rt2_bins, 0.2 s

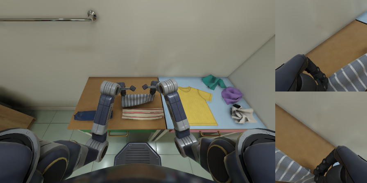R 484 -103 905, 0 9 -100, 100 5 0, 0, tips 15 35 125, 24 45 124, 7 48 125, -10 43 56, -22 42 51. L 471 99 904, -1 -7 -100, -100 0 1, 0, tips 15 -37 123, 23 -46 124, 5 -50 125, -10 -43 56, -22 -42 51. Base. Head 0 54. Camera 105 0 1448, 58 0 -81, 0 -100 0

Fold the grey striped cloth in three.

0 127 127 128 128 127 126 254 128 128 128 128 128 128 128 128 128 128 128 128 128 128 128 128 128 128 128 128 128 254 128 128 128 128 128 128 128 128 128 128 128 128 128 128 128 128 128 128 128 128
